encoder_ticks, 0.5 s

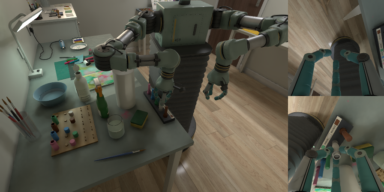R joints 80 43 -92 132 -141 114 -53, 367 -191 85, 2 -9 -100, 24 -97 9, 17, tips 0 -16 147, 15 8 146, -14 8 146. L joints 99 20 -104 111 -113 92 -14, 428 44 138, -1 0 -100, 24 -97 0, 28, tips 0 22 147, 19 -11 147, -18 -11 146. Torso joints 324. Base. Camera 970 -395 648, -75 14 -64, 18 98 0
2958,2542,998,3549,444,3346,1447,17,0,-16,147,15,8,146,-14,8,146,3172,2276,869,3307,759,3099,1883,28,0,22,147,19,-11,147,-18,-11,146,324,0,0,2048

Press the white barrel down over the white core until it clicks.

2944,2543,990,3546,430,3334,1451,2,0,-5,142,3,1,140,-2,0,139,3172,2276,869,3307,759,3099,1883,28,0,22,147,20,-11,146,-19,-11,146,324,0,0,2048
